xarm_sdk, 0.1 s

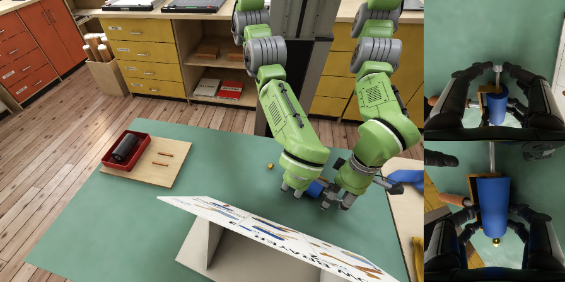R 494 19 32, -40 18 -90, 80 -42 -43, 43, tips 18 -29 146, 18 29 146, -18 29 146, -18 -29 146. L 534 118 33, -1 -2 -100, 88 -47 0, 15, tips 18 21 146, 18 -9 146, -18 -64 146, -18 53 146. Base. Camera 884 -123 603, -65 -20 -73, -21 97 -8
right.set_servo_cartesian([493.8, 19.0, 31.6, -154.2, 1.2, 62.8])
right.set_gripper_position(287)
right.move_thumb(17.9, -29.3, 145.7)
right.move_index(18.4, 29.2, 145.8)
right.move_middle(-18.4, 29.2, 146.0)
right.move_ring(-18.4, -29.1, 146.1)
left.set_servo_cartesian([534.2, 118.4, 33.2, 180.0, 1.2, 61.8])
left.set_gripper_position(99)
left.move_thumb(18.4, 21.3, 145.7)
left.move_index(18.4, -9.4, 146.3)
left.move_middle(-18.4, -63.5, 146.3)
left.move_ring(-18.4, 52.8, 146.2)
base.move(0.0, 0.0, 0.0)

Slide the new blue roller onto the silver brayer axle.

right.set_servo_cartesian([494.0, 19.4, 31.7, -154.2, 1.1, 62.8])
right.set_gripper_position(186)
right.move_thumb(18.0, 0.6, 134.2)
right.move_index(18.4, -11.8, 126.8)
right.move_middle(-18.4, -11.8, 127.9)
right.move_ring(-18.4, 11.6, 127.2)
left.set_servo_cartesian([532.1, 114.6, 33.4, 180.0, 1.2, 61.8])
left.set_gripper_position(1)
left.move_thumb(18.1, -1.8, 136.5)
left.move_index(18.4, 23.5, 126.3)
left.move_middle(-18.4, -63.9, 146.2)
left.move_ring(-18.4, 52.5, 146.2)
